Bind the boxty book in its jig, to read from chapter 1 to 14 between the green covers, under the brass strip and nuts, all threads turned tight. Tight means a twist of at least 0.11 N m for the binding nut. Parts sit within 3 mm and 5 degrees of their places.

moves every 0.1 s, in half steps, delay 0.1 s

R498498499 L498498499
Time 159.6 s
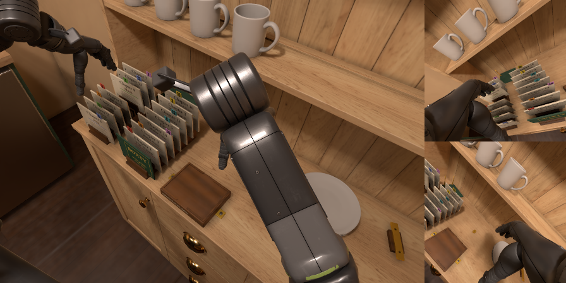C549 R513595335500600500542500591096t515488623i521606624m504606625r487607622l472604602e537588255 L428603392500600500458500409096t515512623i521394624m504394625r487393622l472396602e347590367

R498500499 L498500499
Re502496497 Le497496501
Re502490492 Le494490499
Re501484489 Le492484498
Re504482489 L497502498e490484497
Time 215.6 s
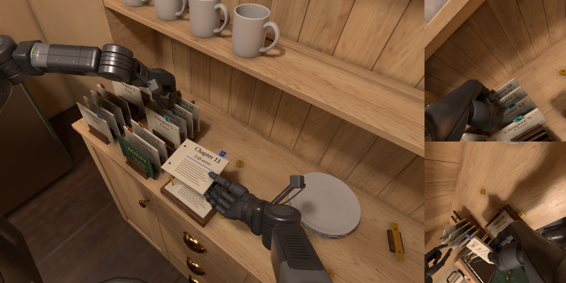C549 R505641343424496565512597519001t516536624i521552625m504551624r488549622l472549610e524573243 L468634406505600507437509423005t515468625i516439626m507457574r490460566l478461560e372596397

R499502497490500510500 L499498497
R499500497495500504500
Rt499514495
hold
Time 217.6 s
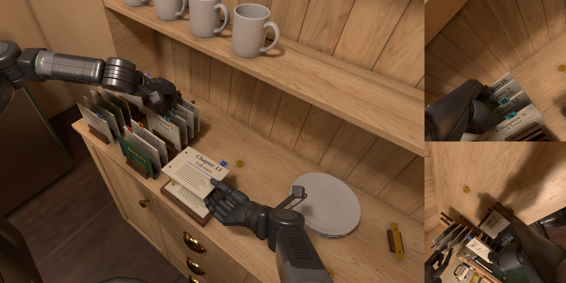C549 R505648342426490567498599512001t515536624i521551625m504551624r488549622l472549610e526579245 L468642406506600507437509422000t515463625i516443626m507457574r490460566l478461560e372599398

R498514499 Lt499495500i500506500
Lt500498499i500503499
Lt501494497i501508496r500500499l500500499
Lt501487495i502512495m500500497r500500497l501500497
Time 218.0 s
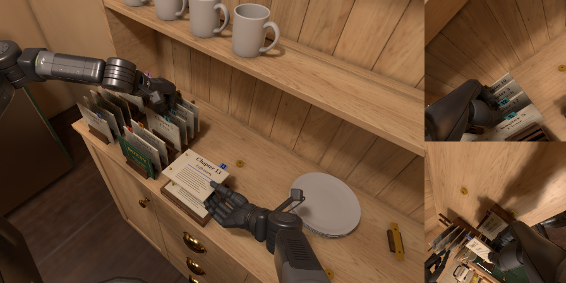C549 R505650342426490567498599512001t515536624i521551625m504551624r488549622l472549610e526581246 L468642406506600507437509422000t515463625i516447626m507457574r490460566l478461560e372599398

Lt502483494i503513494
R499500497 Lm500500497r500500497
R498510496502502497500 Lt501485495m500500497r500500497l501500497
R498522496502502492500 Lt501486495i501515494m500500497
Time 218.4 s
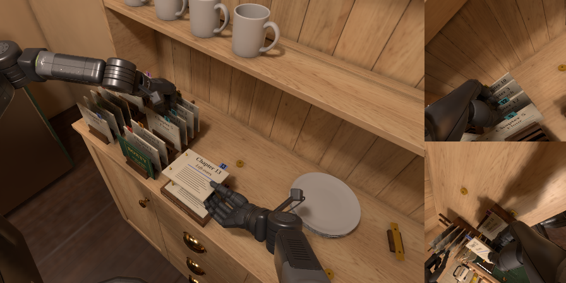C549 R505651342426491567499599512001t515536624i521551625m504551624r488549622l472549610e527581246 L468642406505600507437509422000t516460624i518446626m507457570r490460562l479461557e372599398

R498530496503500490500 Lm500500497r500500497
R499534497502500492500e507526499 Lt501487495m500500497r500499497l500500498
R499536497501502494500
R500530496t500510497i499492497m500499500 Lm500500497r500499497l500500498
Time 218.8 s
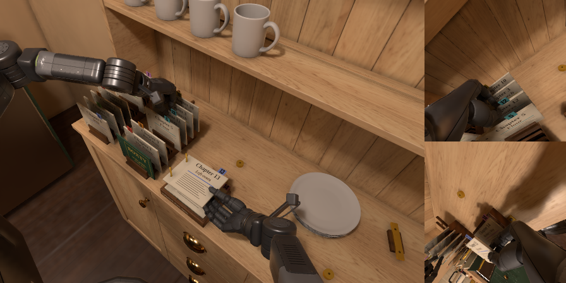C549 R505658342426494567505599514001t515536624i521551625m504551624r488549622l472549610e528586246 L468642406506600507437509422000t515461624i516446626m507456566r490459559l479461554e372599397

R500516496t500503499i500497499r500499500
R502504497t500499500i500501500m500501500r500501500l500501500
R502498497t500499500i500501500m500502500r500502500l500502500 Lm500499498r500499499l500499499
R504498493t500499500i500502500m500503500r500503500l500503500
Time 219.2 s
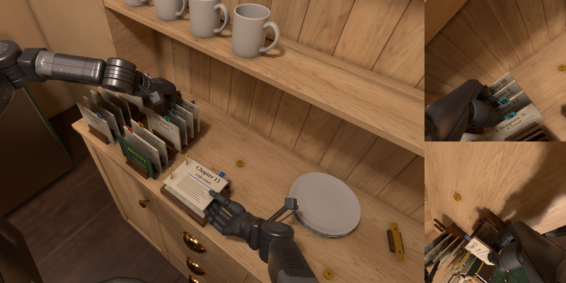C549 R505660341426494567505599514004t515534625i521553626m504552625r487550622l472550610e528587246 L468642406506600507437509422000t515461624i516446626m507456564r490459557l479460552e372599397

R511500485501500498500t500498500i500502500m500503500r500503500l500503500
R519502479504500498500 Lr499499499l500499499
R526494474508500493500t500494500i500510499m500509500r500508499l500510500
R530478471514500487500t500496499i500510499r501508499l500514500
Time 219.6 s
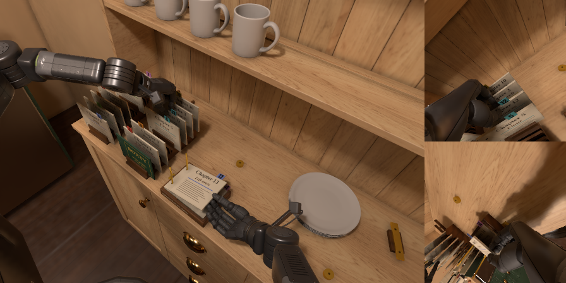C549 R509661338426494567507598516010t515531625i521556626m504557625r487554622l472555610e529588242 L468642406506600507437509422000t515461624i516446626m507455563r490458556l478459551e372599398

R525454475522502482500t500498500i500508500r500508499l500511500
R514440483525504480500m500503501r500506500l500506500
R506444490523502483500
R504458493517502487500t500501500i500499500
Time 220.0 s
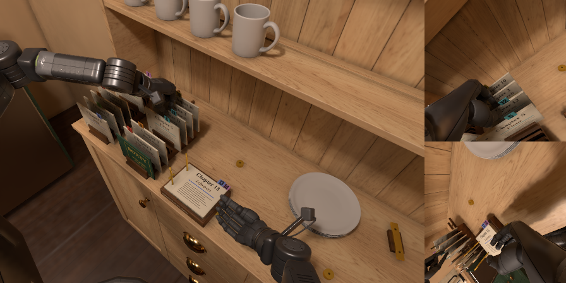C549 R512652334427493568519594530020t515529625i521565625m504563625r488563621l472566610e529586233 L468642405506600507437509422000t515461624i516446626m507455563r490458556l478459551e372599398

R502478497508500493500 L498498499
hold
hold
hold
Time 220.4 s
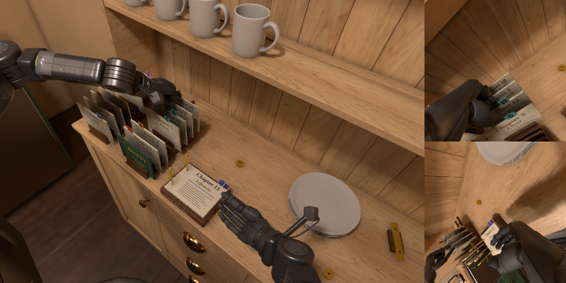C549 R513648334426493567523591535019t515530624i521564625m504564625r488564621l472566610e529585229 L468642406505600507437509422000t515461624i516446626m507455563r490458556l478459551e372599398

hold
R498496499503502499500
R500492504505502498500e500500500
R502488513508504498500e501502503
R505482519514506496500e502508501
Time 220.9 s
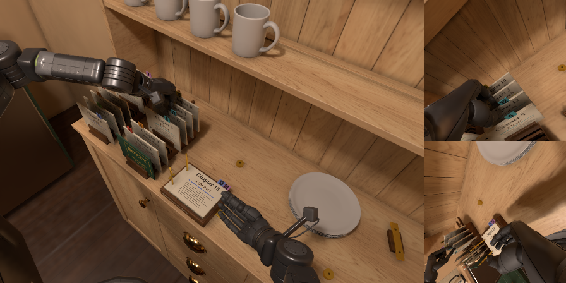C549 R513647335427492568524590537019t515530624i521564625m504564625r488564621l472566610e529585229 L468642405505600507437509422000t515461624i516446626m507455563r490458556l478459551e372599398

R507478525519510495500e504518498
R510476527520512493500e504518498
R515470527521516491500e504520493
R521470528522520489500e505528491
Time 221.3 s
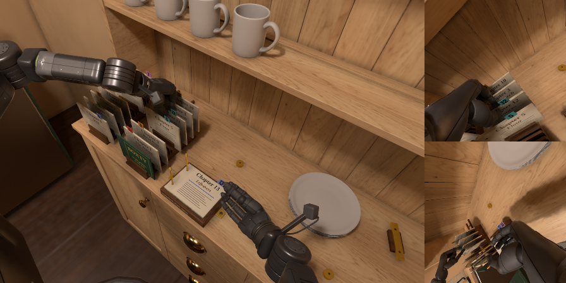C549 R515642341432486571531583546019t515530624i521564625m504564625r488564621l472566610e529589228 L468642405506600507437509422000t515461624i516446626m507455563r490458556l478459551e372599398

R524474527520522489500e505532491
R527478525516522488500e505530491
R530484519510522487500e503532490
R532490513505522487500e503534483
